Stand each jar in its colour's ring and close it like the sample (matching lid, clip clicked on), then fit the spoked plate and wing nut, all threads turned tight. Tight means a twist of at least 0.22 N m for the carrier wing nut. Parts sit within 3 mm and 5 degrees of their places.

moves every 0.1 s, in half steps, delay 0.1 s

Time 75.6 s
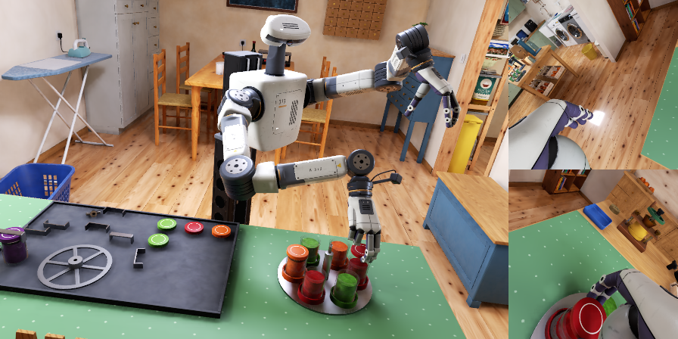C525 R588646451500600501509501400050t515514624i524579625m506580625r490543556l478542551e504616482 L634569510500600500424500565096t515512623i521394624m504394625r487393622l472396602e632558599

hold
R498500501
R498502501
R499512498498500501500
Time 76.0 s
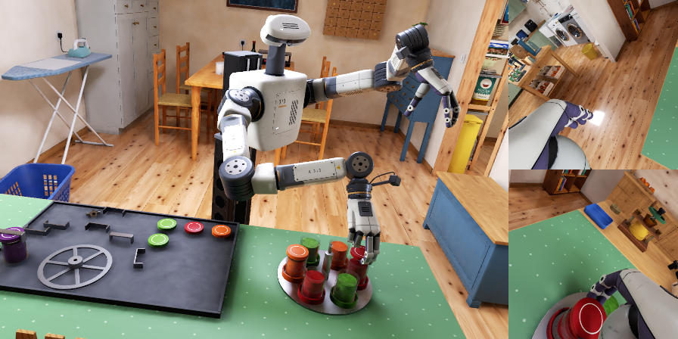C525 R587647452500600501509501400050t515514624i524579625m506580625r490543556l478542551e503616482 L634569510500600500424500565096t515512623i521394624m504394625r487393622l472396602e632558599

R499522498
R499526498
R500522500
Rt503522496i498489498
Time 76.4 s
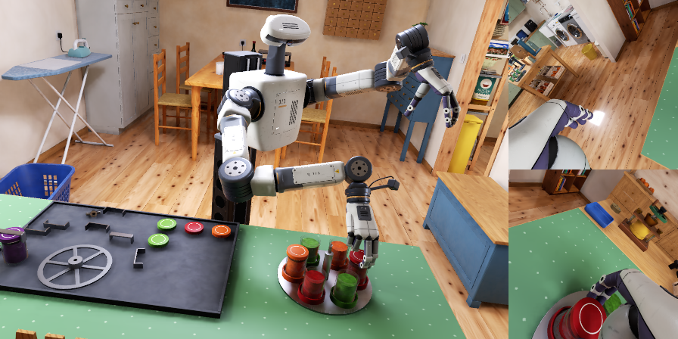C525 R587651451500600500509500400050t515514624i524579625m506580625r490543556l478542551e503618483 L634569510500600500424500565096t515512623i521394624m504394625r487393622l472396602e632558599

R500504500
hold
hold
Rt501511499i499494500m500494499
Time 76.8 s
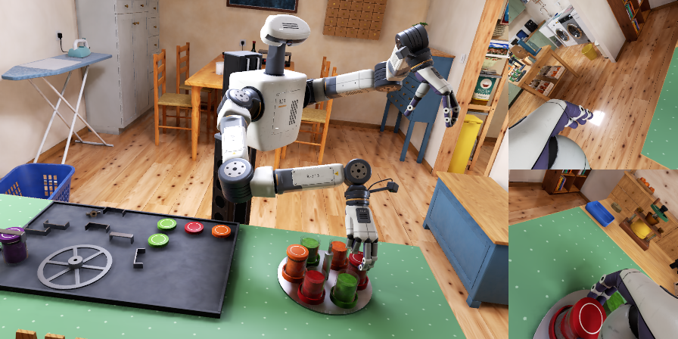C525 R587652451500600500509500400050t516514624i524579625m506579625r490543556l478542551e503618483 L634569510500600500424500565096t515512623i521394624m504394625r487393622l472396602e632558599

R500502500t499500500i500500501m500500501
Rt500498500i500502500m500502500
Rt500496500i500504500m500504500
Rt500494500i500507499m500507499r500499502l500499501
Rt499495500i500505500r500498506l501497503
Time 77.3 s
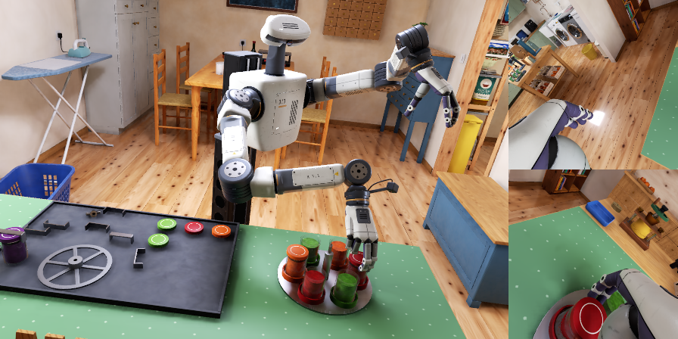C525 R587652451500600500509500400060t516509624i524584625m506584626r490542556l478542551e503618483 L634570510500600500424500565096t515512623i521394624m504394625r487393622l472396602e632558599

R500498500m500503500r500499505l500499504
Rt499499500r500499503l500499503
Rr500500502l501499505
R500498500r500500502
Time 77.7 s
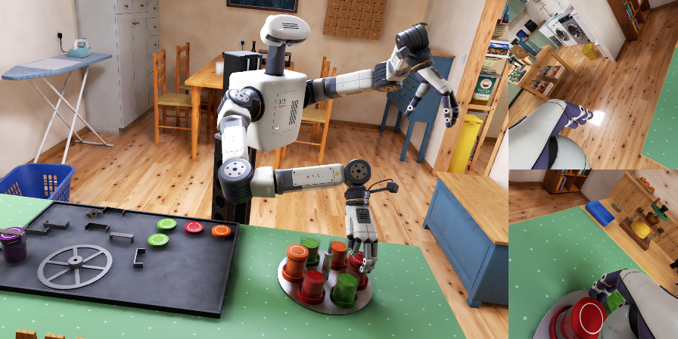C525 R587652451500600500509500400066t515506624i524587626m506587625r490541561l478540555e503618483 L634569510500600500424500565096t515512623i521394624m504394625r487393622l472396602e632558599

Rt500501500r500500502l501500504
Rr500500502l500500502
Rr500500502
Rr500500502
hold
R500484500t500499500i500501500m500501500
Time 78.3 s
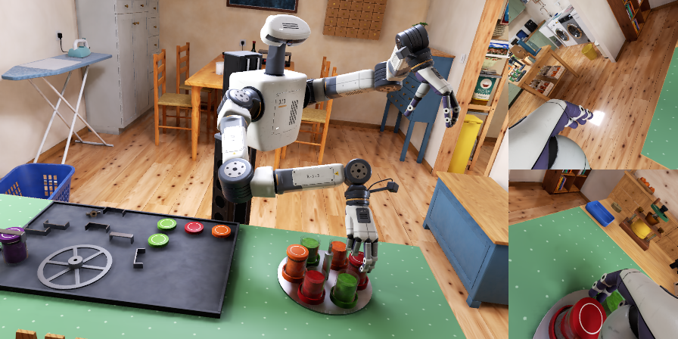C525 R587652451500600500509500400065t515507624i524587626m506587626r490541565l479539560e503618483 L634569510500600500424500565096t515512623i521394624m504394625r487393622l472396602e632558599

R498458501
R486432502500498500500
R466416507500490500500t500499500
R437426511500482500500
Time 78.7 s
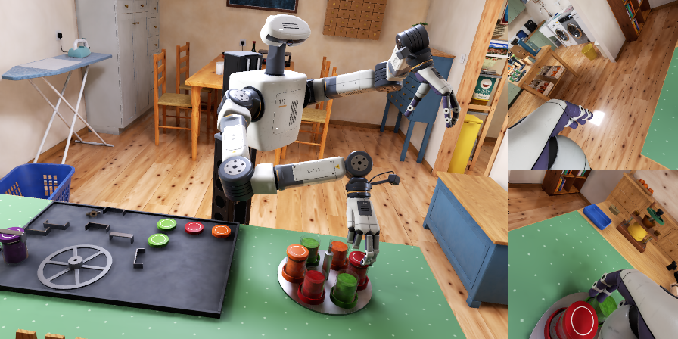C525 R585642452500600500510500401067t515506624i524588626m506588625r490541566l479539560e501614481 L635570510500600500424500565096t515512623i521394624m504394625r487393622l472396602e632558599

R411456518500474500500e395470494
R393488521500470500500
R387508522503468501500
R387516522503468501500
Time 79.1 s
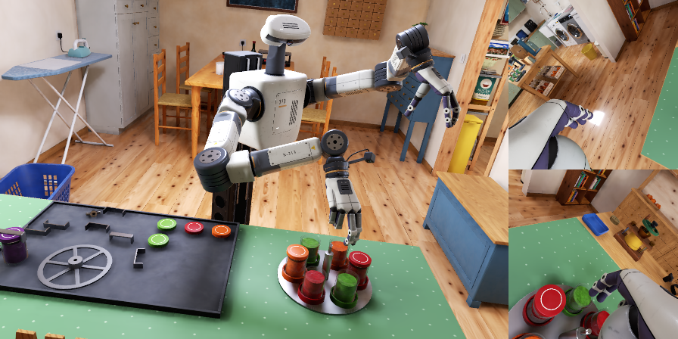C525 R567634455500600499529499404067t515506624i524588626m506588625r490541566l479539560e475608482 L634569510500600500424500565096t515512623i521394624m504394625r487393622l472396602e632558599

R389518521500468500500
R389518521500468500500
R390518523502468499500
R390516523502468499500
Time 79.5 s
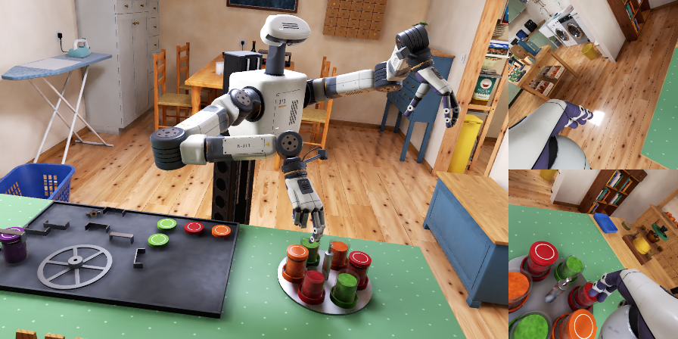C525 R547638459500600499547499412067t515506624i524588626m506588625r490541566l479539560e452598490 L634569510500600500424500565096t515512623i521394624m504394625r487393622l472396602e632558599

R390516523502468499500e407374596
R387518522500468500500
R387518522502468499500
R391516520502468499500
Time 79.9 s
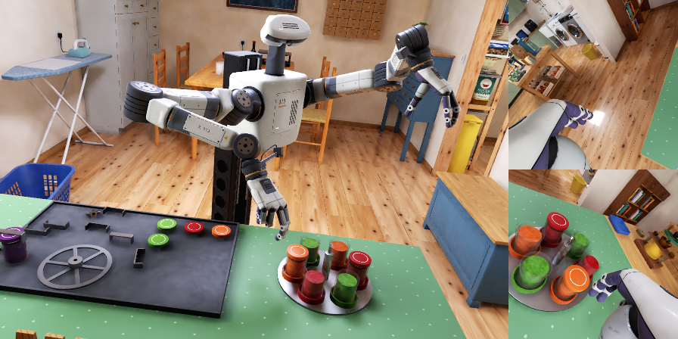C525 R521642464500600500569500427067t515506624i524588626m506588625r490541566l479539560e429567513 L634569510500600500424500565096t515512623i521394624m504394625r487393622l472396602e632558599

R395514516500470500500e472442580
R399514514498472501500e460492577
R398516517500470500500e448534580
R395518520500468500500e450554579
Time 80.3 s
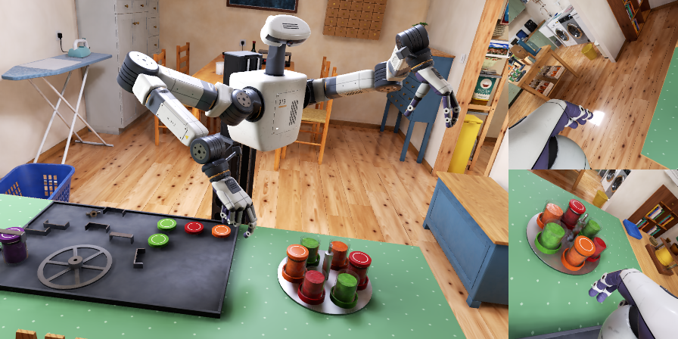C525 R502645467499600500581500441067t515506624i524588626m506588625r490541566l479539560e424560526 L635569510500600500424500565096t515512623i521394624m504394625r487393622l472396602e632558599

R393518521500466500500
R392518522501466502500
R392518524501466502500
R390518523500466500500
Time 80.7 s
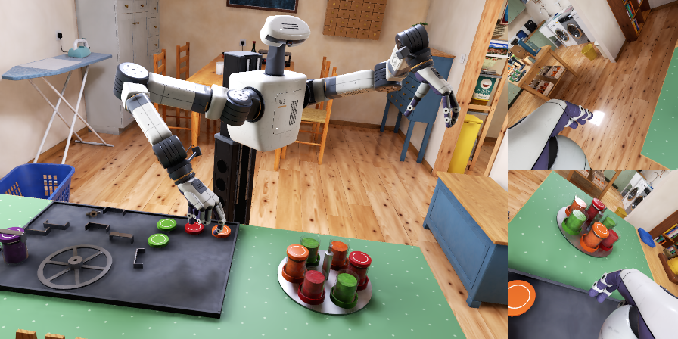C525 R480648471500600500592500460067t515506624i524588626m506588625r490541566l479539560e414572542 L634569510500600500424500565096t515512623i521394624m504394625r487393622l472396602e631558599

R391518520500466500500
R399516519501470502500
R415514516501474502500
R435510511501480502500
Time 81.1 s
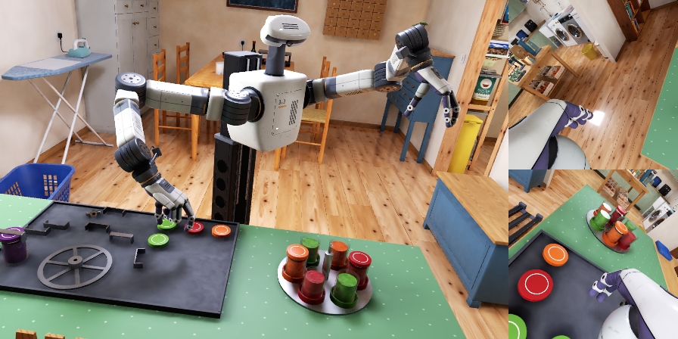C525 R458652475501600500598499482067t515506624i524588626m506588625r490541566l479539560e411580551 L634569510500600500424500565096t515512623i521394624m504394625r487393622l472396602e631558599

R466504507
hold
R500500500
hold
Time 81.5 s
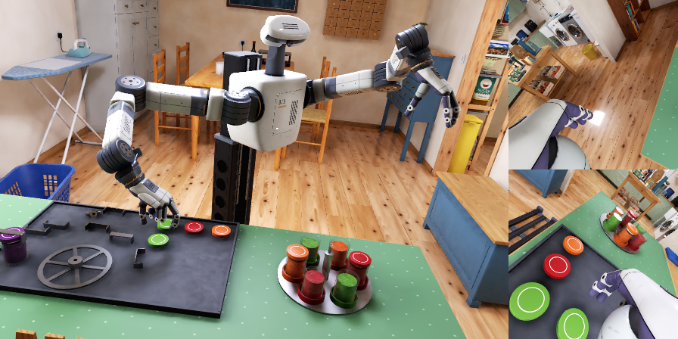C525 R449653477500600500600500491067t515506624i524588626m506588625r490541566l479539560e411582552 L634569510500600500424500565096t515512623i521394624m504394625r487393622l472396602e631558599

hold
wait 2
R500502500
hold
hold
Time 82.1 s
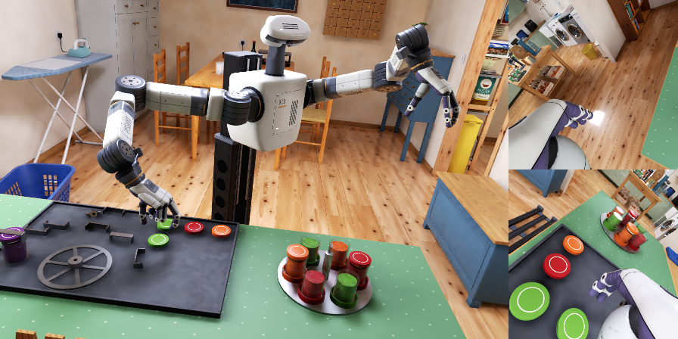C525 R449653477500600500600500491067t515506624i524588626m506588625r490541566l479539560e411582552 L634569510500600500424500565096t515512623i521394624m504394625r487393622l472396602e631558599

hold
R499518498500498500500
R497536497
R497550497
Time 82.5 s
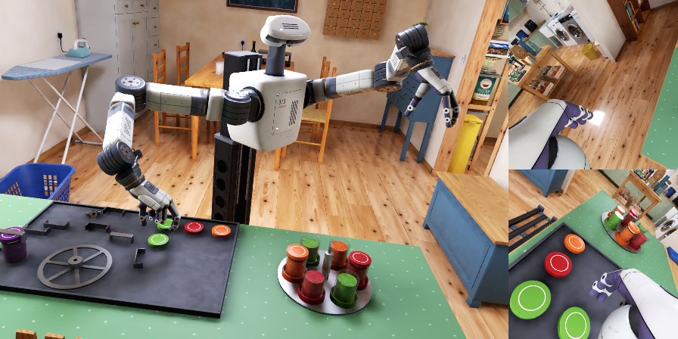C525 R449657477500600500600500492067t515506624i524588626m506588625r490541566l479539560e411584550 L634569510500600500424500565096t515512623i521394624m504394625r487393622l472396602e631558599

R499554498t500506500i500495500m500494500
R499548498t500512500i500489500m500488500
R500536500t500511500i500489500m500488500
R500520500t500501500i500500499m500499500
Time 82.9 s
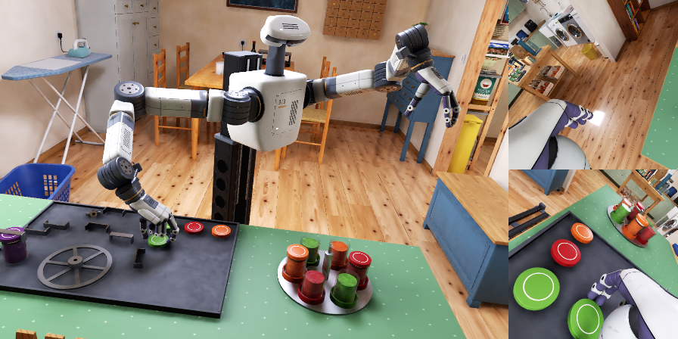C525 R449666476500600500600500492052t515513625i524580626m506580626r490541566l479539560e411587548 L634569510500600500424500565096t515512623i521394624m504394625r487393622l472396602e631558599

Rt500508499i499499500m500498499r500500499l500501498
Rt501518498i499495500m500494498r500500497l501500497
Rt501521497i499491500m500491498l501500497
Ri499491499r500500497l501501497
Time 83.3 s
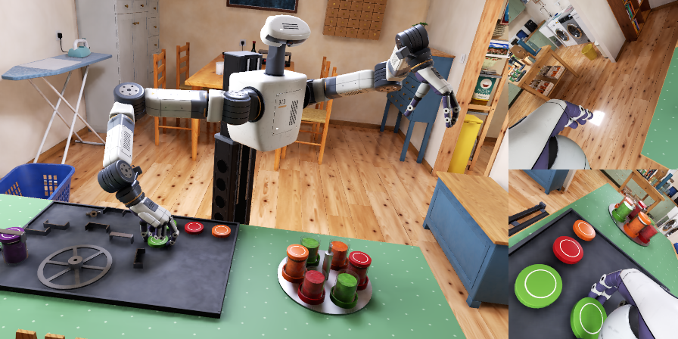C525 R449667476500600500600500492052t516514624i523581626m506581625r490541564l479539557e411588548 L634569510500600500424500565096t515512623i521394624m504394625r487393622l472396602e631558599

R500502500t501522496i499488498m500487497r500500497l501501498
Rl500500498
R509490496500502500500r500500497l500500498
R525470491500504500500
R551458482500508500500r500501497l500501498
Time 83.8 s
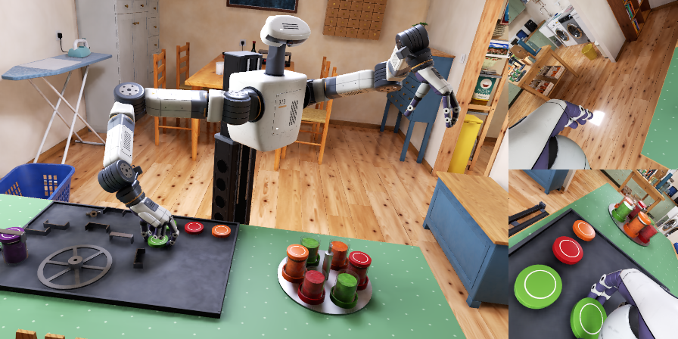C525 R449667476500600500600500491051t515514624i524579625m506580625r490540560l479540554e411588548 L634569510500600500424500565096t515512623i521394624m504394625r487393622l472396602e631558599

R580458473500514500500
R599464467500518500500
R609470464499518498500r499501499l500501499
R608476463499518498500
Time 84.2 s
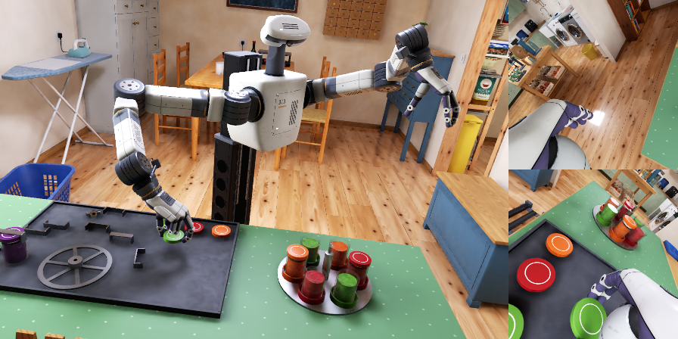C525 R464658471499600500598501482051t515514624i524579625m506580625r490541557l479541552e412583543 L634569510500600500424500565096t515512623i521394624m504394625r487393622l472396602e631558599

R606476463500520500500
R606476463500520500500r500501499
R609476464499520498500
R609478464499520498500
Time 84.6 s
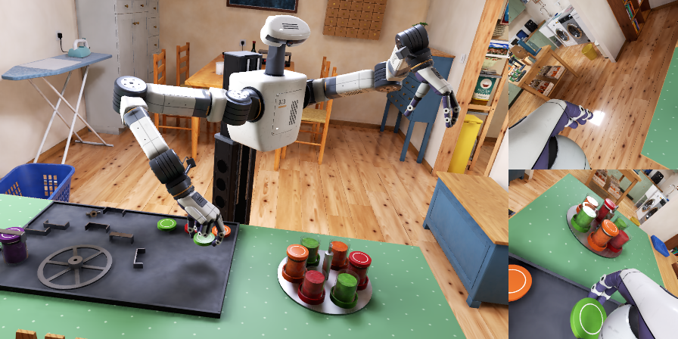C525 R489653463499600500595501467051t515514624i524579625m506580625r490542556l478542551e419578527 L634569510500600500424500565096t515512623i521394624m504394625r487393622l472396602e631558599

R609476464500520500500
R608476463500520500500
R608476463499520498500
R608476463499520498500
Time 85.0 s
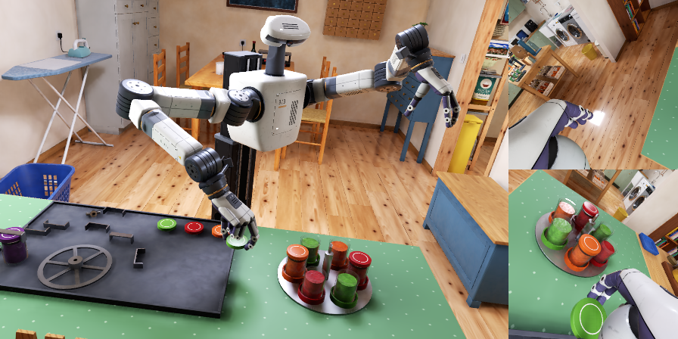C525 R509649457499600500590501456051t515514624i524579625m506580625r490543556l478542551e425578515 L634569510500600500424500565096t515512623i521394624m504394625r487393622l472396602e631558599

R608476463500520500500
R608476463500520500500
R606476463500520500500
R606476463499520498500
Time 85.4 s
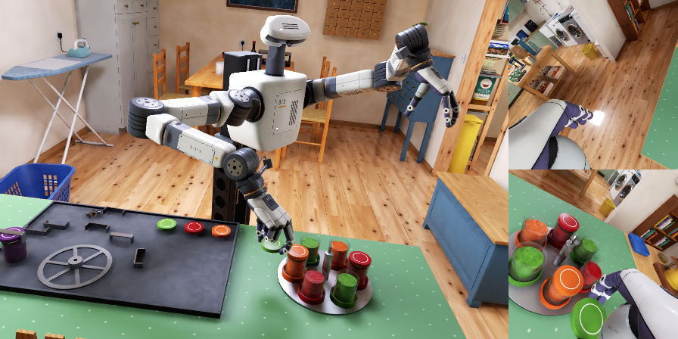C525 R534643448500600500582500443051t515514624i524579625m506580625r490543556l478542551e442589496 L634569510500600500424500565096t515512623i521394624m504394625r487393622l472396602e631558599

R606476463497520499500
R608476463498520501500e601536442
R608478463500520500500e612530448
R606490463500518500500e608522458
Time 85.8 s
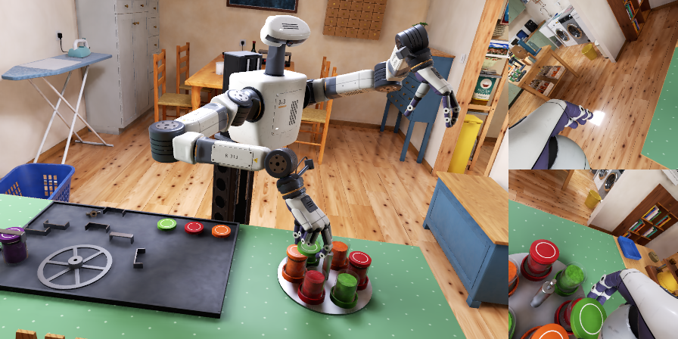C525 R556639441500600500573500432051t515514624i524579625m506580625r490543556l478542551e463597484 L634569510500600500424500565096t515512623i521394624m504394625r487393622l472396602e631558599

R602514468500518500500e611528468
R578534474498514501500e588528481
R545550484e545520493
R516548493497504499500e517516499
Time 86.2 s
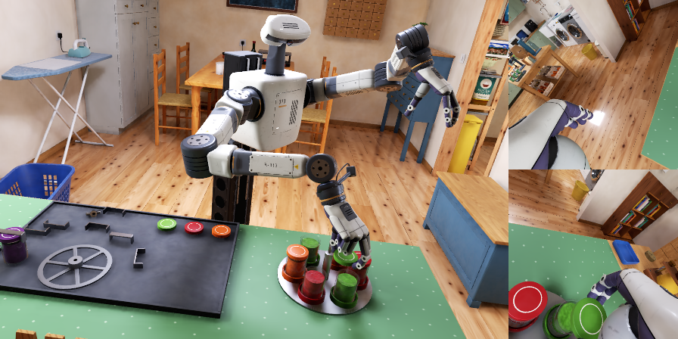C525 R575642435500600501565501424051t515514624i524579625m506580625r490543556l478542551e481602480 L635570510500600500424500565096t515512623i521394624m504394625r487393622l472396602e632558599

R504524498
hold
hold
hold
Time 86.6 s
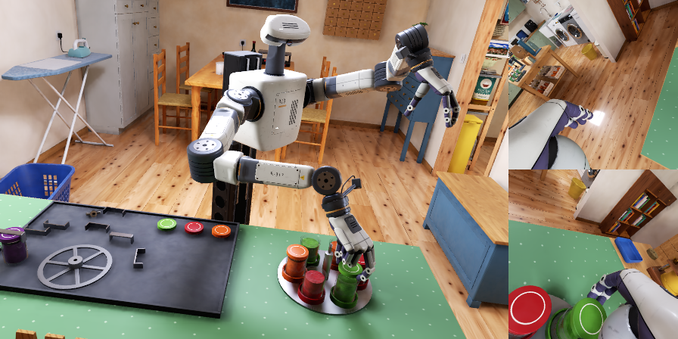C525 R576646434500600500564500423051t515514624i524579625m506580625r490543556l478542551e481603480 L634569510500600500424500565096t515512623i521394624m504394625r487393622l472396602e632558599

R497514499
R497526497503498501500
R497530497
R500524500
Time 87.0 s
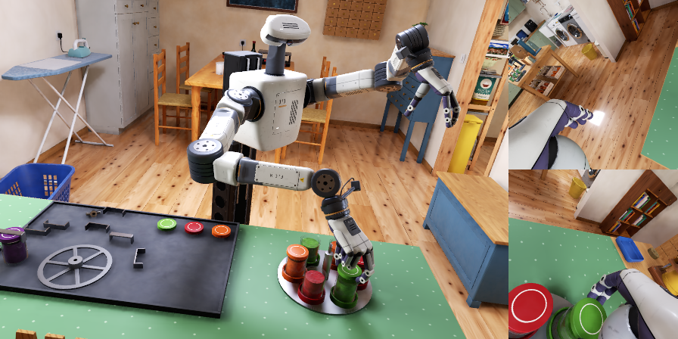C525 R576649434500600500565500424051t515514624i524579625m506580625r490543556l478542551e481604480 L634569510500600500424500565096t515512623i521394624m504394625r487393622l472396602e632558599

R500514500
hold
hold
hold
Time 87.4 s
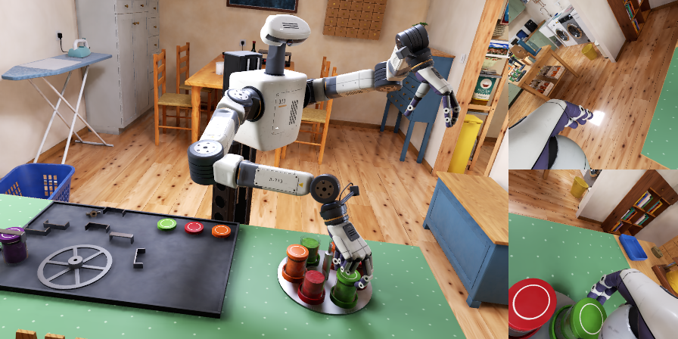C525 R576652434500600501565500424051t515514624i524579625m506580625r490543556l478542551e481605480 L634569510500600500424500565096t515512623i521394624m504394625r487393622l472396602e632558599

hold
R498502501t500512499i500495500m500494499
Rt499500500i499500500m500499500
Rt500498500i500502500m500502500
R499502498t500496500i500504500m500504500
Rt500494500i500507500m500507500r500499502l500499501
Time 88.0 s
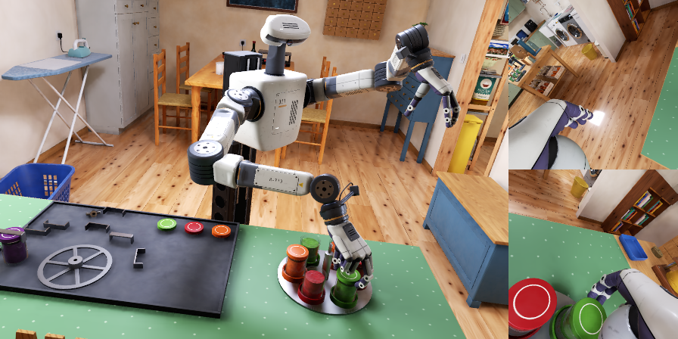C525 R576652434500600501565501424055t515511625i524582625m506582625r490543556l478542551e481605480 L634569510500600500424500565096t515512623i521394624m504394625r487393622l472396602e632558599

Rm500505500r500497503l500498504
Rt500497500i500502500r500498506l500499503
R501482502t500498500i500501500m500502500r500499504l501499506
R499454503i500501500l501499504
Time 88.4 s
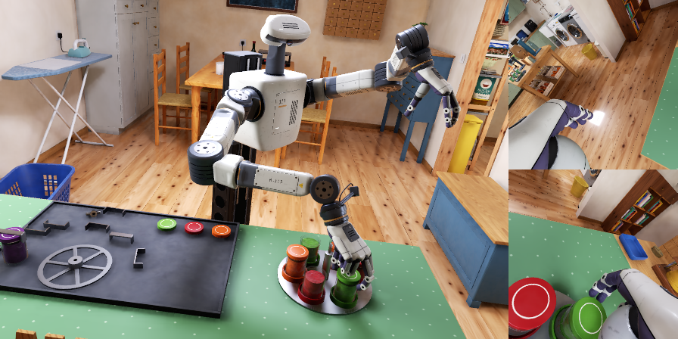C525 R576652434500600501565501424066t515506625i524587625m506587625r490540561l478540555e481605480 L634569510500600500424500565096t515512623i521394624m504394625r487393622l472396602e632558599

R486428508500498500500m500501500r500500502l501499504
R467416519500494500500r500500502
R441428535500488500500r500500502
R417460550500482500500r500500502
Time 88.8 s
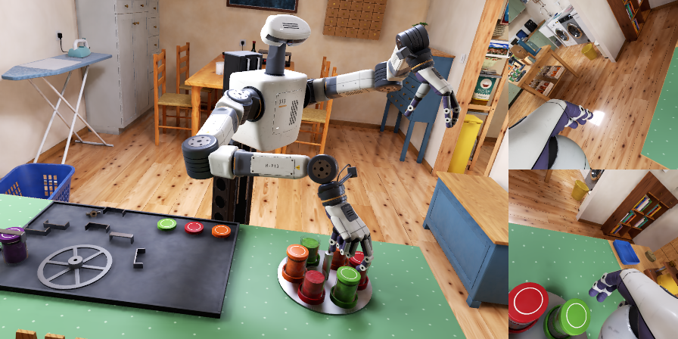C525 R571638437500600500567500426068t515505625i524588625m506588625r490540564l479539559e478601480 L635570510500600500424500565096t515512623i521394624m504394625r487393622l472396602e632558599

R403494558500478500500r500500502
R401514562500478500500
R401520562502478499500
R401524562503478501500
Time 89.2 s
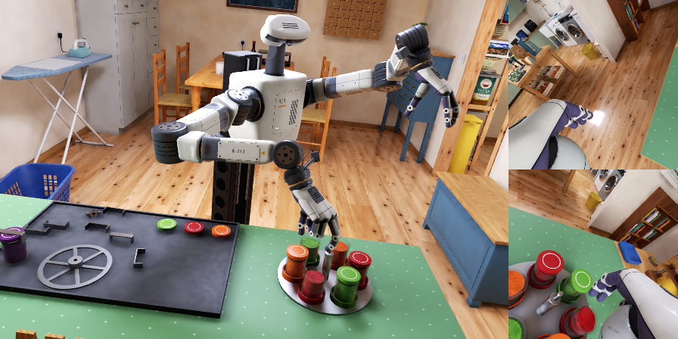C525 R549637450500600500578500438068t515505625i524588625m506588625r490540566l479539560e451593490 L634569510500600500424500565096t515512623i521394624m504394625r487393622l472396602e632558599

R401524562503478501500
R401524562500478500500e409444580
R401522562500478500500e416444588
R400520560502478499500e427450592
